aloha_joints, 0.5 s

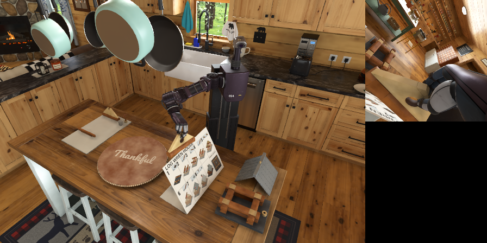R joints 82 59 -42 55 84 -74 -50, 588 -447 1308, 34 -15 -93, 80 57 21, 10, tips 11 29 104, 20 51 104, 5 52 105, -9 36 47, -18 35 43. Torso joints 825. Base. Camera 1503 -555 2043, -81 11 -58, 14 99 -1
[1.425, 1.022, -0.736, 0.958, 1.473, -1.283, -0.875, 0.12, 0.011, 0.029, 0.104, 0.020, 0.051, 0.104, 0.005, 0.052, 0.105, -0.009, 0.036, 0.047, -0.018, 0.035, 0.043, 0.825, 0.000, 0.000, 0.000]

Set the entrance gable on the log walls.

[1.416, 1.037, -0.731, 0.977, 1.481, -1.283, -0.868, 0.00, 0.012, 0.041, 0.101, 0.019, 0.047, 0.103, 0.005, 0.047, 0.103, -0.009, 0.036, 0.047, -0.018, 0.035, 0.043, 0.825, 0.085, 0.083, 0.269]
